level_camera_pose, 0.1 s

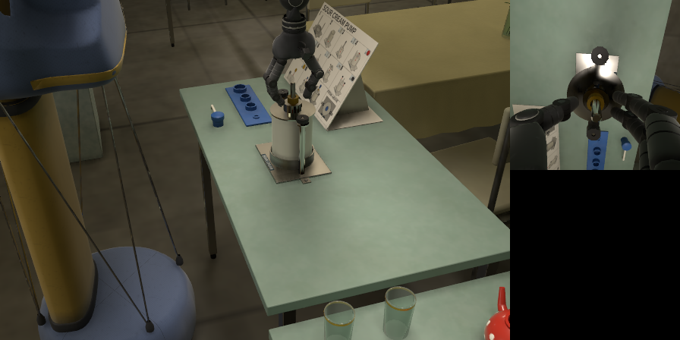R 83 669 1381, 0 100 1, -96 0 -28, 56, tips 0 -39 176, 15 39 178, -15 39 178. Base. Camera 876, -2 55 84, 100 3 0
R521667595500600501404500472056t500500500i500500500m500500500 B500500500

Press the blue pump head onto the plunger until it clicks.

R521664595500600501404500472056
